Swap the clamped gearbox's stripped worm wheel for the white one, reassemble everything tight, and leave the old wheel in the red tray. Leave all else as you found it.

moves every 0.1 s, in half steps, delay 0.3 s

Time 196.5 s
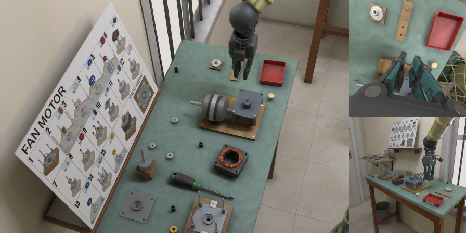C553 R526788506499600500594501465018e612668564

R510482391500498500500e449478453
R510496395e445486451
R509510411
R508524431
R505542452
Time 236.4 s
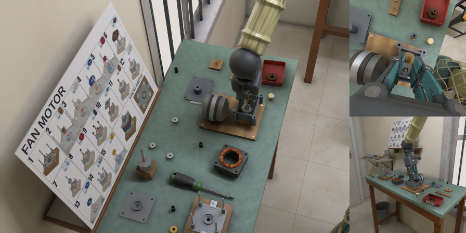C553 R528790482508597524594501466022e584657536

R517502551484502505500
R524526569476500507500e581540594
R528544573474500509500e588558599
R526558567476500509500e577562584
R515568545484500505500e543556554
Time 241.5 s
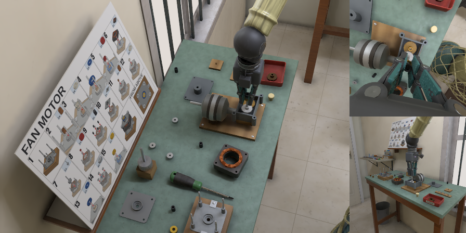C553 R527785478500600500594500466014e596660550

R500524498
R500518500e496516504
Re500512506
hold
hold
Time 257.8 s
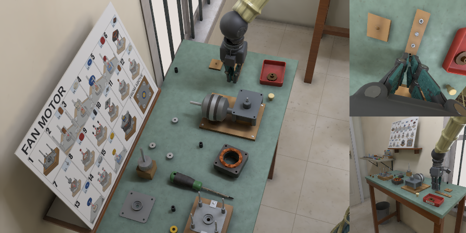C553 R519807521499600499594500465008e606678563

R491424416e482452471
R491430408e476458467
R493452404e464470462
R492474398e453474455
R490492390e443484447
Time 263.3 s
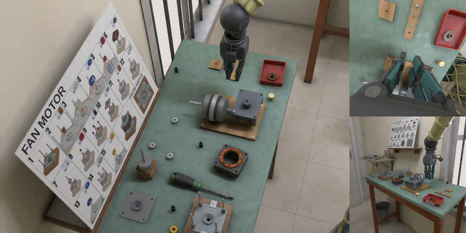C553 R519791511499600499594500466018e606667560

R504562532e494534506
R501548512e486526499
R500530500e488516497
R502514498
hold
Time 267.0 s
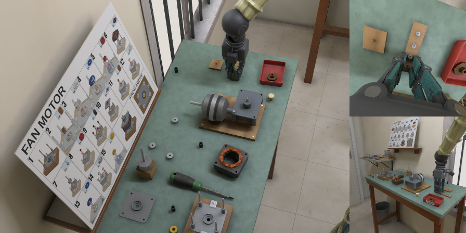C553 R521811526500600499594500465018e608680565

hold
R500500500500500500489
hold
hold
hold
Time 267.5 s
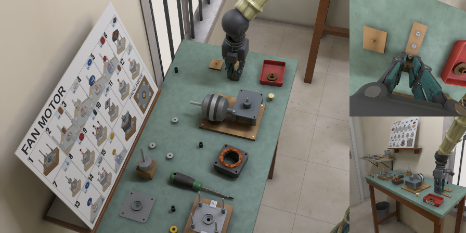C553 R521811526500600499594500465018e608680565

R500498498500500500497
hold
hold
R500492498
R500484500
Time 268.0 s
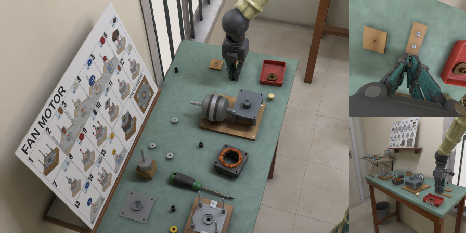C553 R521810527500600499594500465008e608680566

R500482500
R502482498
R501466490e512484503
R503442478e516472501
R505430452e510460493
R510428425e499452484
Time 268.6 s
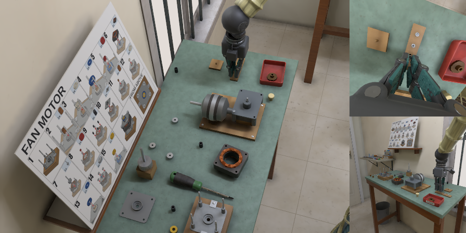C553 R521807527499600499594500465008e609678566

R511434411e489452477
R513440405e482456473
R514446401e478460471
R514452397e472462466
R514464393e464466460
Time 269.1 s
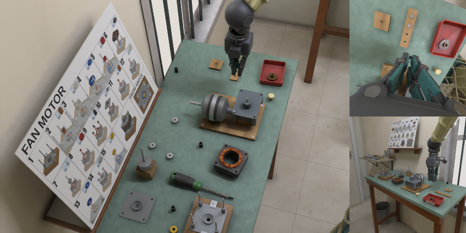C553 R523790512499600499594501465008e611667563

R516476391e457472456
R516488393e451478453
R514498397e449486451
R511516415498498500500e449498455
R509534439e454512463
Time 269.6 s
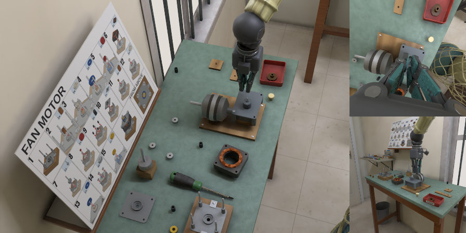C553 R527779484499600500594501465008e602657553

R506542464e465520476
R505540480e473522486
R502522492500500500500e486512493
Re496506498
hold
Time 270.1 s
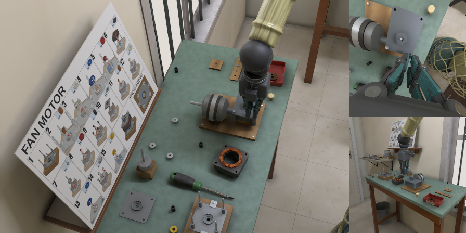C553 R530784464500600500594500466008e589657542

hold
R500514500
R500526498
R500528498
R500520500
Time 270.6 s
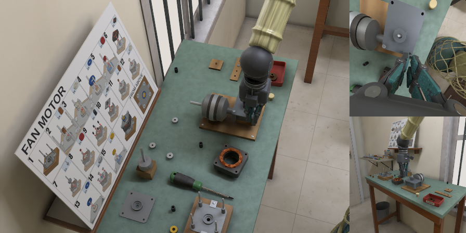C553 R530787463500600500594500466008e587659541

R502512500
hold
hold
hold
hold
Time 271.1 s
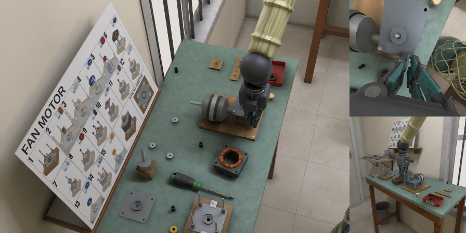C553 R530793463500600499594500466008e585662540

R500496498
hold
hold
hold
hold
R500500500
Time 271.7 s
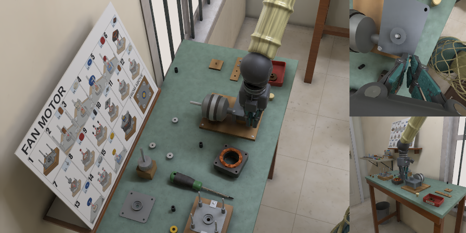C553 R530793463500600500594500466008e585662540

hold
hold
hold
hold
hold
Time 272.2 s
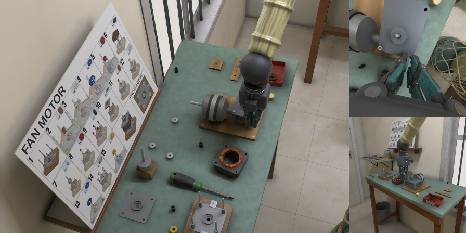C553 R530793463500600499594500466008e585661540

hold
R500500500500500500504
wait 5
R500488498
R500472500500500500506e513490509
R501452512e527480518
R497442526e540472526
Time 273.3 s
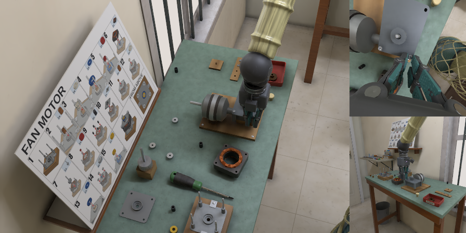C553 R530793463500600499594500466012e585661540

R495452548e548480533
R492470569e550494541
R489488589e553506549
R490502601e553516551
R490516607e551524549
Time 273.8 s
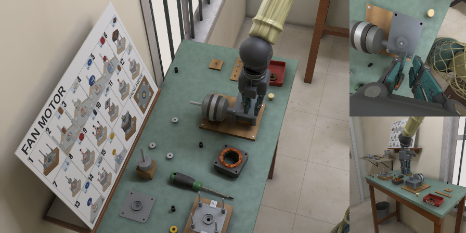C553 R530782468499600499594500466018e593656545

R490528607e545530546
R488538603e534534538
R490546599e530536534
R490548599e526538531
R489550597e522540527
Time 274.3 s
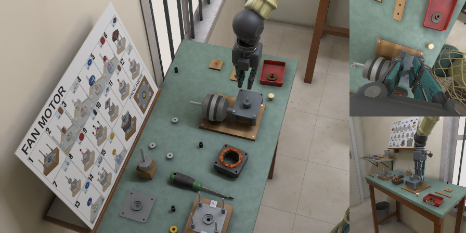C553 R527783496500600499594500466018e607662558

R489552595e519536523
R491554587e513538519
R494556562e503536512
R498560534e492532504
R499548512e486526499
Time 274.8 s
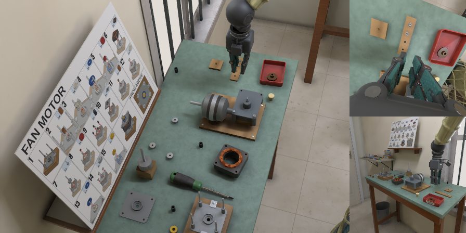C553 R524797523500600499594500466018e614672566

R498530500
R500514498500502502500
hold
hold
hold
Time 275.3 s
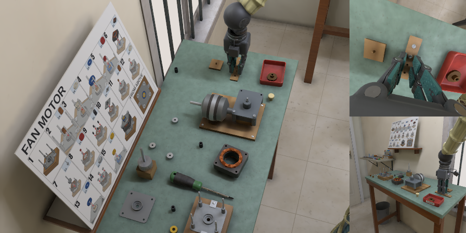C553 R523810532500600499594500466018e612680568

R498500498
R498500498500500500489
hold
hold
hold
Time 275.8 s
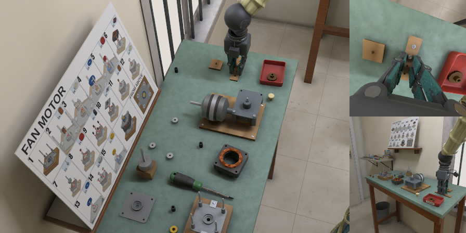C553 R523811532499600499594501465018e612681568

hold
R500500500500500500497
hold
hold
R500500498500500500510
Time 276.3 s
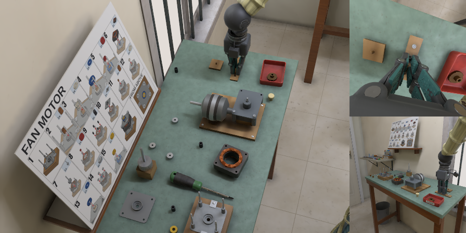C553 R523811532499600499594500465008e612681568

hold
hold
hold
hold
hold
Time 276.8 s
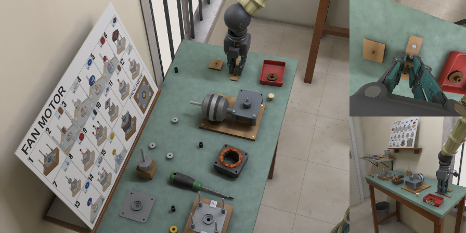C553 R523811532499600499594500465018e612681568

hold
hold
hold
R502500500500500500489
hold
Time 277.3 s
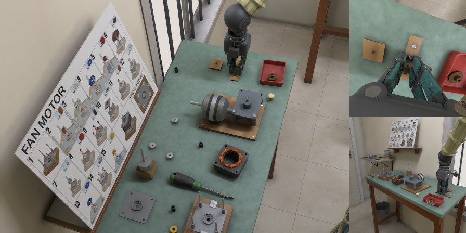C553 R523811532499600499594501465018e612681568

hold
hold
R498500498500500500497
hold
R500500498
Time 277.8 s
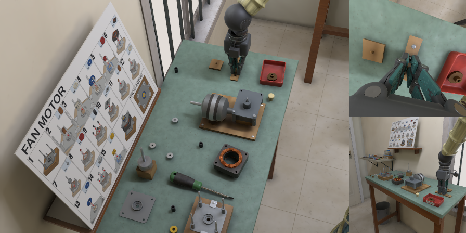C553 R523811532499600499594501465008e612681568

hold
hold
R500500500500500500510
hold
hold
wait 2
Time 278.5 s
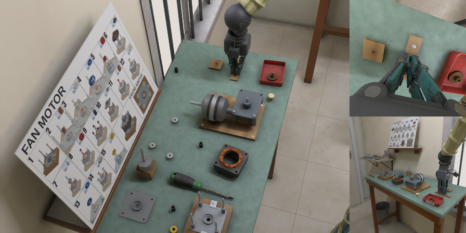C553 R523810532499600499594501465011e612680568

hold
R500500498500500500489
hold
hold
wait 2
R500500500500500500497
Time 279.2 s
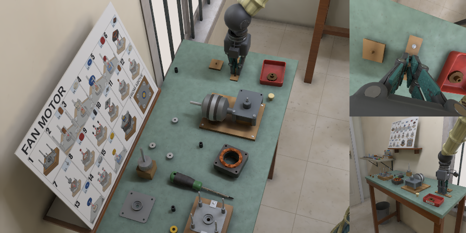C553 R523811532499600499594501465008e612680568

hold
hold
R500492498
R500484498
R500482500
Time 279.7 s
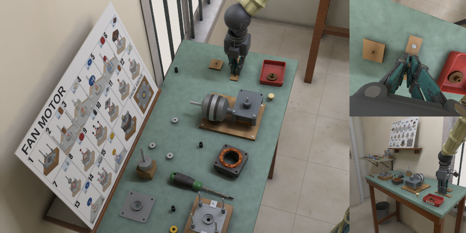C553 R523811532499600499594501465008e612680568

R502482498
R504466492e510484501
R505446480e516474501
R513438453e512464495
R522442427e503460490
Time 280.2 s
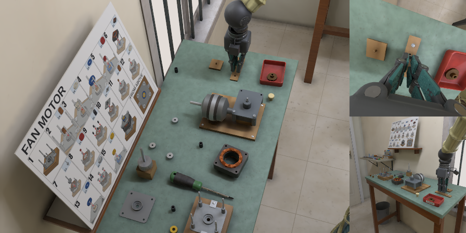C553 R523807532499600499594501465008e613679568

R527446410e495458484
R529452406e491458480
R529458404e485464477
R530462402500498498500e481470477
R528468402
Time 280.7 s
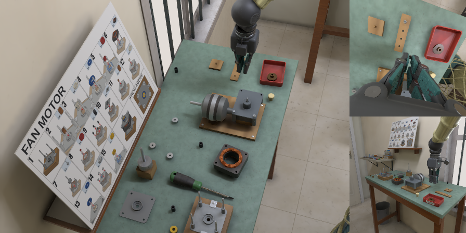C553 R528791515499600500594501465008e616669566

R529476406
R524490425
R515504447e475494481
R507520474e479510491
R503530490e486518499
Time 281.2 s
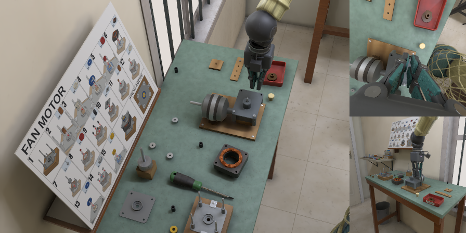C553 R536783489499600500594501466008e610659559

R500520498
R500506500
hold
hold
R500514500
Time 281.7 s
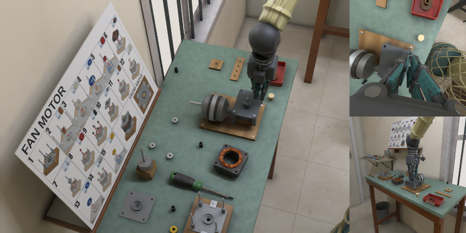C553 R538787484500600500594500466008e604660556

R500526498
R500528498
R500522498
R500512500
hold
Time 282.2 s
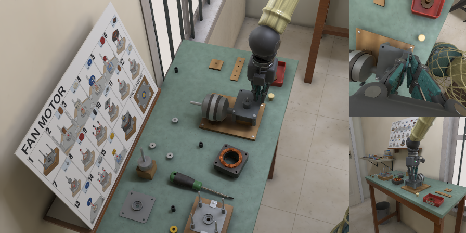C553 R538791484500600500594500466008e603661555

hold
hold
R500498500
hold
hold
hold
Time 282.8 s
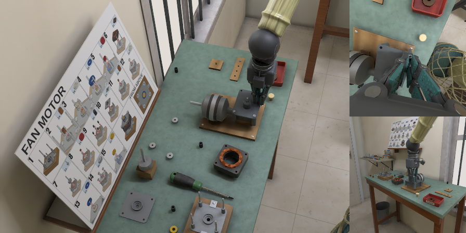C553 R538793484500600499594500466007e602663555

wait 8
R500498500500500500504
hold
hold
hold
hold
hold
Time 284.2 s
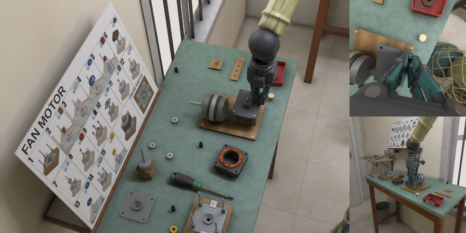C553 R538793484500600499594500466012e602663555

R500488500
R500474500500500500506e512490505
R500460502e521484509
R498456508e525482509
R492472531e529492514
R487496555e529508522
R480516579e532520530
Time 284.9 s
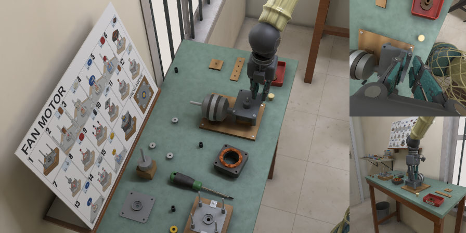C553 R538787485499600499594500466018e604661556

R477526595e532530532
R476532602e532534532
R476536600e526534527
R476538600e519536523
R478540599e517534521
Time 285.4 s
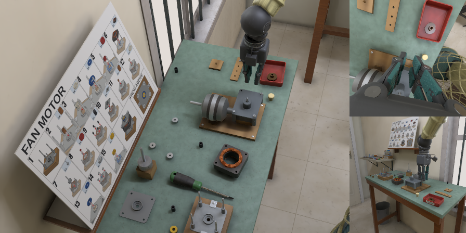C553 R533788504500600499594500466018e613663563

R479540595e513534517
R479542585502502502500e507534514
R483548561e496534508
R490552533e488532503
R497544512
